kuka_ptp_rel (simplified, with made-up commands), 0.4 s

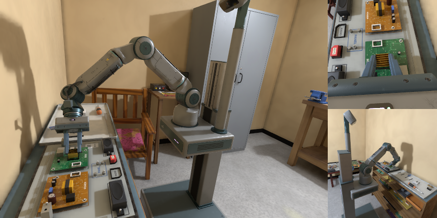R joints -8 46 1 85 -127 -55 -116, 640 238 59, 0 67 -74, 100 1 0, 29. Torso joints 483. Base. Camera 574 871 417, -38 -88 -30, -93 37 9

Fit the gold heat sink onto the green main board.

PTP_REL {A1 0.12, A2 0.82, A3 0.18, A4 0.06, A5 0.32, A6 0.59, A7 -0.76}
GRIP(18.3)
